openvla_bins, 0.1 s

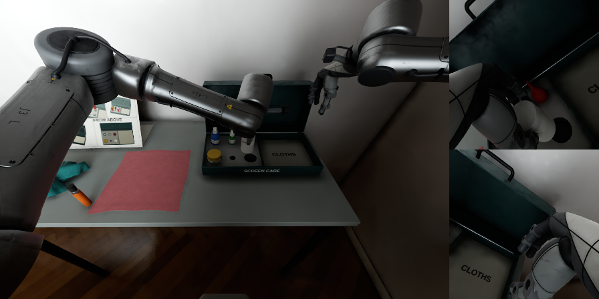R 296 -142 521, 0 74 67, 9 -67 74, 49, tips 13 18 134, 26 83 135, 7 83 135, -11 43 71. L 89 -52 608, 0 74 67, 0 67 -74, 42, tips 13 -19 134, 26 -77 135, 7 -78 135, -11 -46 60. Base. Head 0 42. Camera 524, 0 -74 -67

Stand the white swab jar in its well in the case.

128 128 128 128 128 128 119 128 128 128 128 128 128 128 128 128 128 128 128 130 134 133 128 128 128 66 128 128 129 128 128 128 128 128 128 128 128 128 128 128 128 128 128
